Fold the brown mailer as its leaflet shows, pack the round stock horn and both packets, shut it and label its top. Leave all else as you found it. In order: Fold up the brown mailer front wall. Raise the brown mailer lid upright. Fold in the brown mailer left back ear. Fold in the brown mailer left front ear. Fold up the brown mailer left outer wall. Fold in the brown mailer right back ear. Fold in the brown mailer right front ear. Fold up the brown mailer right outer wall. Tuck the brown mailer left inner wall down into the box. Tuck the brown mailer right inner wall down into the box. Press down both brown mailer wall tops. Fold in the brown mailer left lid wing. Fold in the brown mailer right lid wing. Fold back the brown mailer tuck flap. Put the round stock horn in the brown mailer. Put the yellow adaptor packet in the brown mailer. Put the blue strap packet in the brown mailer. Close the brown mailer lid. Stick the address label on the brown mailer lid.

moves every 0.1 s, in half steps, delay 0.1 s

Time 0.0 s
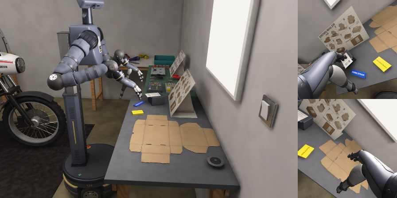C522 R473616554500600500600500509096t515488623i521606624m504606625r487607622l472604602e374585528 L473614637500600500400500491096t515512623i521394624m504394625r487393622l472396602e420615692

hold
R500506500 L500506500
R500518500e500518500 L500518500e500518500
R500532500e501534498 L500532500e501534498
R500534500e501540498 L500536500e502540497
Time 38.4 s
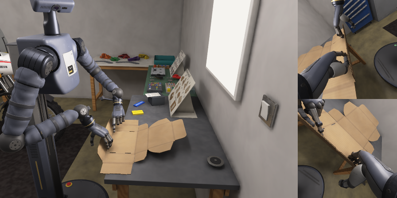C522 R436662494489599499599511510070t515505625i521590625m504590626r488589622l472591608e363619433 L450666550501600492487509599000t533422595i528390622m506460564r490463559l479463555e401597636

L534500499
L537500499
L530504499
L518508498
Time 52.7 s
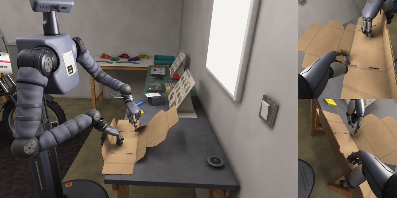C522 R450664496495600496583507556070t515505624i521590625m504590625r488589622l472591608e384617421 L476657547501600500443500582000t533422595i529389621m506460564r490463559l479463555e412604626

Rt500499500m500504502 L506502579488526497500
L517516582480526491500i500501500
L496518587480526491500
L457510592485530494500
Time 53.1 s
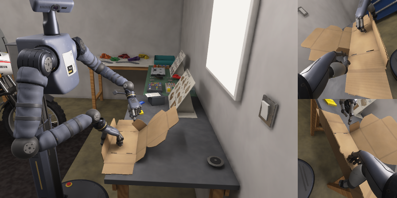C522 R450664496495600496583507556071t515504624i521590625m504589625r488589622l472591608e384617421 L477657563504599490459511591000t533422595i528390622m506460564r490463559l479463555e409591638

L419508576489532495500
L396514553489530498500
L385522526489530498500
L386528507488528499500
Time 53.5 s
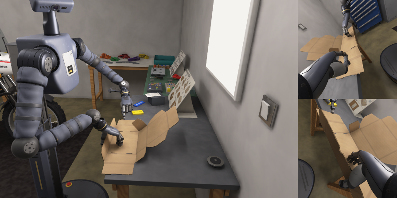C522 R450664496495600496583507556071t515504624i521590625m504589625r488589622l472591608e384617421 L462659577505598481478519596000t533422595i528390621m506460564r490463559l479463555e398580647

L415530478490522500500
Rm501505502 L462528452494512501500
L510520446500506500500
Rt500501500 L542506461504506501500
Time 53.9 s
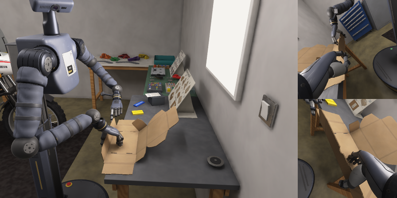C522 R450664496495600495583507556071t515504624i521590625m504590625r488589622l472591608e384617421 L444665572502597474493526596000t533422595i529390621m506460564r490463559l479463555e392581647

Rt500501501m501504502 L557494476509508501500
L565486484514512500500
L562482480519514501500
L560480469522516500500
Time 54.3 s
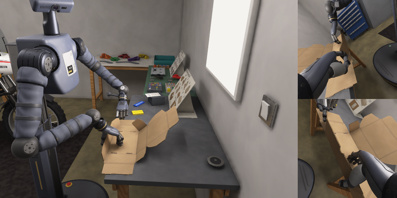C522 R450664496495600495583507556070t515504625i521590625m504590625r488589622l472591608e384617421 L455664567500598482500518598000t533422595i529390621m506460564r490463559l479463555e400588642

L552480456523516499500
Rt500500499 L543482447521516497500
L529488440516518499500
L515494435507518500500
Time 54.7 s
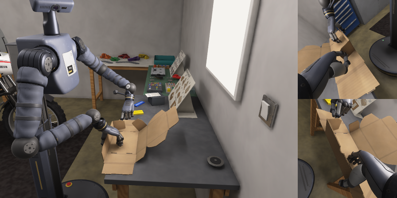C522 R450664496495600495583507556070t515505625i521590625m504589625r488589622l472591608e384617421 L465660558500600498513502599000t533422595i529391622m506460564r490463559l479463555e414593635

Rm500504503 L499500434503518499500
L484506435502518501500
L479506452500514500500i499498499
Rm500505502 L484504474
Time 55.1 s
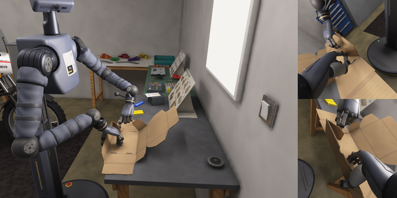C522 R450664496495600496583507556070t515505624i521590625m504589625r488589622l472591608e384617421 L464660544500600500526500597000t533422595i528391622m506460564r490463559l479463555e422599626

L488502489
L490504493i501498499
Rt500500501 L492504494
L493502495
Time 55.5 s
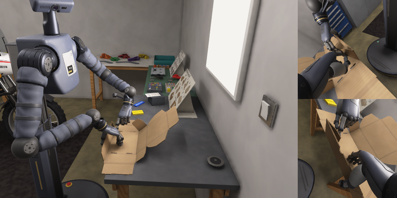C522 R450664496495600496583507556070t515504624i521590625m504589625r488589622l472591608e384617421 L461661542500600500527500596000t533422595i528390621m506460564r490463559l479463555e422600624

Rm500505502 L495502497i501499500
hold
L500502500i501499500
hold
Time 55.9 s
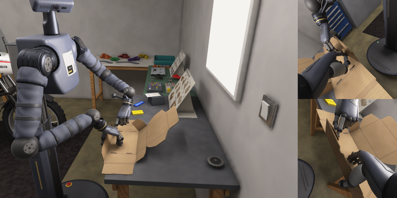C522 R450664496495600496583507556071t515504625i521590625m504590625r488589622l472591608e384617421 L460661541500600500527500596000t533422595i528390621m506460564r490463559l479463555e422601624

hold
L505500503
L524496526500494500500
Rt500501499 L540494552500488500500i501500500
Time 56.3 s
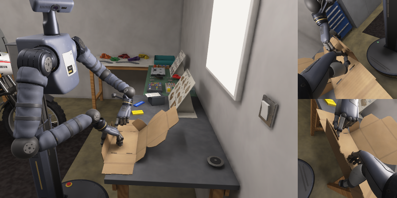C522 R450664496495600496583507556071t515504625i521590625m504590625r488589622l472591608e384617421 L460661542500600500527500596000t533422595i529389621m506460564r490463559l479463555e422601624

L532498570497482501500
L510502582494478501500i500501500
Rm501505502 L481508589486472503500
L455512588477468501500
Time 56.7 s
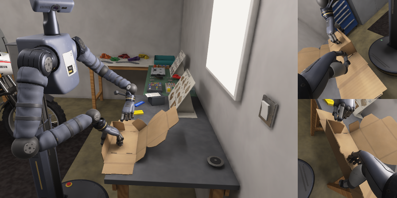C522 R450664496495600496583507556070t515505624i521590625m504589625r488589622l472591608e384617421 L465660557500600497513503599000t533422595i529390621m506460564r490463559l479463555e417595632

L433510570474460499500
L425506550476452496500
Rt499499500 L431502533479456495500e425430543
Rt500499500m501505501 L444502522483462496500e445444528
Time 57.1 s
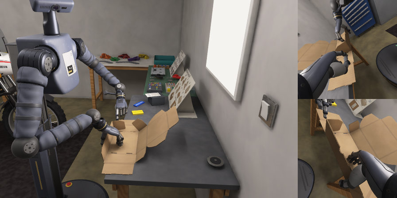C522 R450664496495600495583507556070t515505624i521590625m504589625r488589622l472591608e384617421 L451662570505598479482521596000t533422595i529390621m506460564r490463559l479463555e396583646

L453506516485466497500e442468514
L456510508485464494500
Rt500500501m500505502 L460514499484460491500
Ri500500501 L462520491483456489500
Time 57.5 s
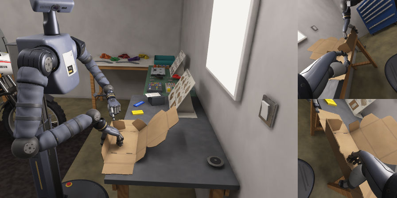C522 R450664496494600496583507556071t515504624i521589625m504589625r488589622l472591608e384617421 L441662573516594471459533585000t533422595i529390621m506460564r490463559l479463555e382575649

L466524482483452486500
Rt500501500i500499501 L470528477484448484500
Rt500502500 L473528476484448484500
L475532476484450484500e376554316
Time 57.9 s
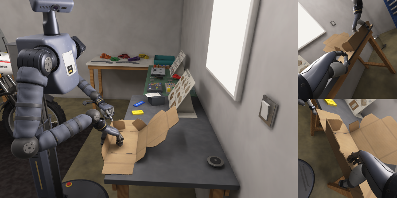C522 R450664496495600496583507556071t515504625i521590626m504590625r488589622l472591608e384617421 L435667569537588469436548560000t533422595i529390621m506460564r490463559l479463555e350589630

L479540474485452483500e413548305
L489548473486454481500e453548303
Ri500499500m501504502e507500500 L507562476489458478500e501554321
L527566478490464479500e540558367
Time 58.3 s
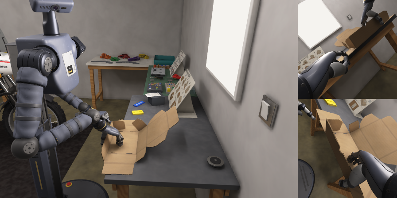C522 R450664496495600496583507556071t515505625i521590626m504590625r488589622l472591608e384618421 L432676565558578476428562531000t533422595i529390621m506460564r490463559l479463555e330599590

L545544484495478487500e546546432
L552516495
Rt499500500 L548496501500500500500
L536486500
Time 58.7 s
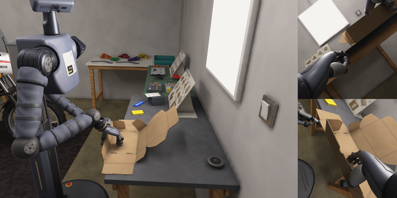C522 R450664496495600496583507556070t515505625i521589626m504589625r488589622l472591608e384617421 L441683562567572482431569519000t533422595i529391621m506460564r490463559l479463555e338609572

L522470503502504508500
L511458505504510515500
Rt500500499i500499499 L507452507504522515500
L512452508504532512500i499497499e507476631
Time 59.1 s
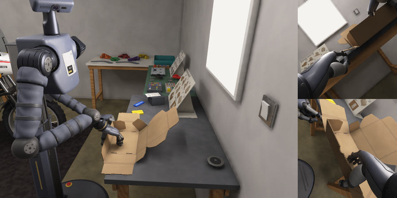C522 R450664496495600496583507556071t515505625i521590626m504590625r488589622l472591608e384617421 L444676563561577480427564524000t533422595i529392622m506460564r490463559l479463555e337608579

L515454503503542507500e533478646
Rm500503502 L518456495502548504500i500497499e558476646
Rt500500501i500501501 L522460486501550503500i500497499e580478635
L522466481499546502500e589480611
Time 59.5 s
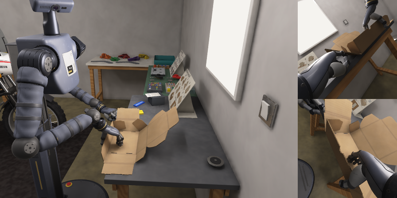C522 R450664496495600495583507555070t515505624i521589625m504590625r488589622l472591608e384617421 L447667562549580465436560548000t533422595i528391622m506460564r490463559l479463555e343603608

L517478485500536500500e573486577
L512488486500526500500i501496499e552492545
Rm501504502 L506492485500514500500i502496499e530498520
L503494485498506499500e514500507
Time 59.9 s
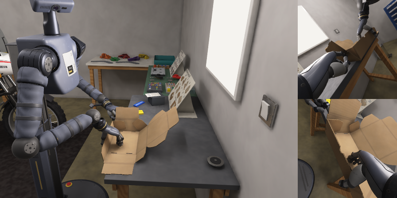C522 R450664496495600496583507556071t515504625i521589626m504589625r488589622l472591608e384617421 L449663559538580454449560562000t533422595i527391622m506460564r490463559l479463555e358600626

L502496489i503496498e504500501
L503498492i502497498e501502498
Li502497498e500502500
L501500498
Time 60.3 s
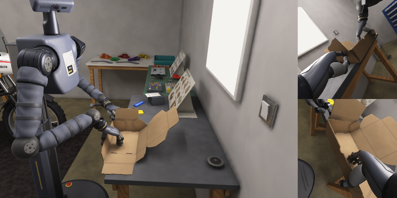C522 R450664496495600496583507556071t515504625i521589626m504590625r488589622l472591608e384617421 L450662557538580453450560562000t533422595i529390621m506460564r490463559l479463555e360600627

Rt501500499i500500499
hold
Li502498499
L501500498e492506487
Ri500500501 Le481512475
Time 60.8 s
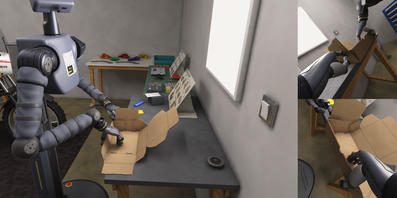C522 R450664496495600496583507556070t516504624i521589625m504590625r488589622l472591608e384617421 L450662557538580453450561562000t533422595i529389621m506460564r490463559l479463555e360600627

Rt499500501 Le478516468
L500502500502498501500i501498500e474518460
L491516516500480500500e441518431
L477532533500458500500i501499500e410512397
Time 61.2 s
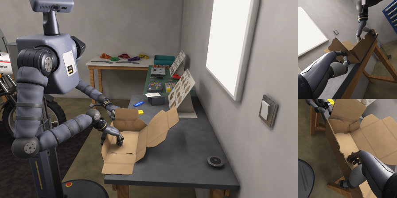C522 R450664496495600496583507556071t515504624i521590626m504590625r488589622l472591608e384617421 L449662557539580454449560562000t533422595i529389621m506460564r490463559l479463555e355603620

Rm501504501 L456542536502452501500i501499499e405500384
L442540531502460501500i500498499e418488393
Rt500501500 L438508528504490505500i500499500e448464474
L442470528506524509500i499502501e479442570
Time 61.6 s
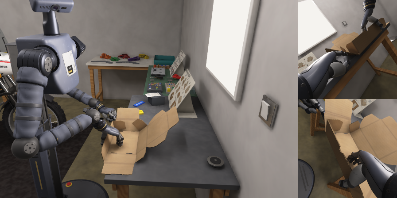C522 R450664496495600496583507556072t515504625i521590626m504590625r488589622l472591608e384617421 L442669564550580467434560544000t533422595i530387620m506460564r490463559l479463555e337603598

Ri499498500m501502502 L485430526513540513500i499504501e520436630
Ri499497500 L532406517515538517500i499503501e559442644
Rm501502502 L555414501515524517500e580456627
L555440487513508516500e585468599
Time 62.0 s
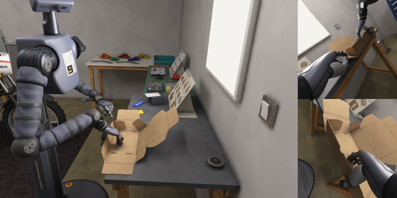C522 R450664496495600496583507555071t515505625i521590625m504590625r488589622l472591608e384617421 L437656569535586464440550562000t533422595i529390621m506460564r490463559l479463555e340591620

L554452478511500512500e571492559
L550456476511498512500e544530506
L549468468514492515500e523572455
L550478459516484516500e524598422
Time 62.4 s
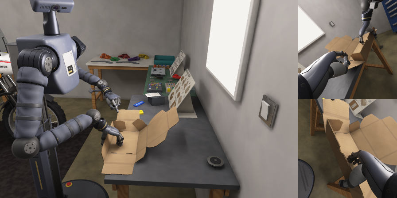C522 R451664496495600496583507556070t515504625i521589625m504589625r488589622l472591608e384617421 L447645565525593471439538569000t533422595i529390622m506460564r490463559l479463555e355590633

L550482452516480518500
L546484440518480520500
Ri500498500 L532486411524482526500
L514488384527484531500e607592355
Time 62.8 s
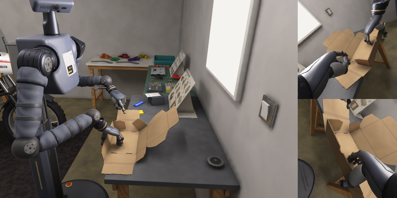C522 R450664496495600496583507556070t515504625i521589625m504590625r488589622l472591608e384617421 L456641555515598485427521565000t533422595i529390622m506460564r490463559l479463555e363611615

Rt500500499 L492490371528490534500e606568359
Ri501499500 L477494388524496529500e596536406
L481498439513500516500e558512462
L494502484
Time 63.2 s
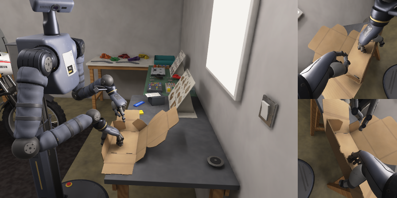C522 R451664496495600496583507556070t515505624i521589625m504590625r488589622l472591608e384617421 L456639533496600502420495560000t533422595i529390622m506460564r490463559l479463555e385626588

hold
Rt500500501
Ri500501500
hold
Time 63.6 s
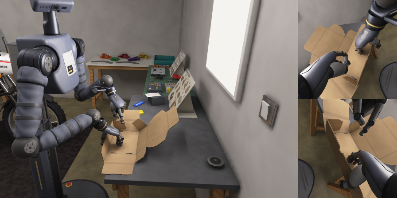C522 R451664496495600495583507555070t515504624i521588625m504589625r488589622l472591608e384617421 L454639529492599506420490560000t533422595i529390622m506460564r490463559l479463555e387626587

Lt500503504i499500500m500500501
Lt498520519i497501501m500504514r500502505l500501502
Ri500501500 Lt491554531i494503502m499484546r499498535l501504518
Lt488579524i494504502m499456557r497466560l499489544
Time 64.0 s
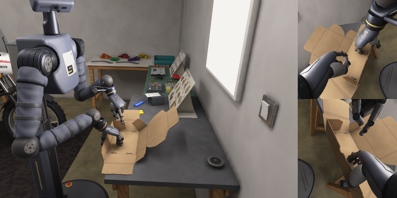C522 R450664496495600496583507556071t515504625i521588625m504590625r488589622l472591608e384617421 L454639529492599506421490560000t533423597i528390622m506460565r490463559l479463555e387626587

Ri499502500m500502502 Lt487566511m499435543r497432554l493453550
Lt489544498i498502501m499448517r498440528l493431529
Rt500501500 Lr500465504l496450506
Lm500489499r500485498l499476495
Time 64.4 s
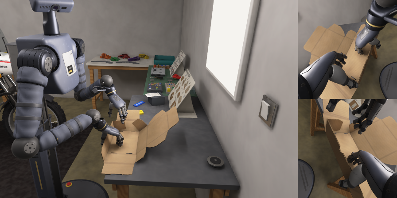C522 R450664496495600496583507556071t515504625i521589625m504590625r488589622l472591608e384617421 L454639529492599506421490560082t520500626i522394624m504412626r487419623l476438607e387626587

Lr500491499l500492497
Lt499499501i499501501m500501500r500499499l500500501
L501516496t499490501i499509501m500512500r500510499l500507503
Ri500501500 L500536490t500487501i500512501l500509504
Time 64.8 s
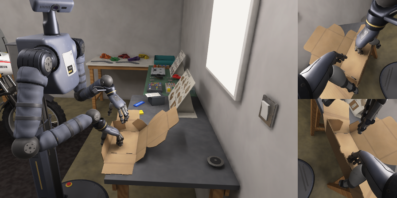C522 R450664496495600496583507556070t515504625i521589625m504590625r488589622l472591608e384617421 L454639529492599506421490560096t516512623i522394624m504394625r487395622l472399604e387626587

Rm501502502 L498550489500502500500t500486501i500513500m500512500r500511500
Ri501501500 L501554491i500503500m500505500r500506500
L502558494i500504500m500504500
L503560495t500503499i500502500m500501500
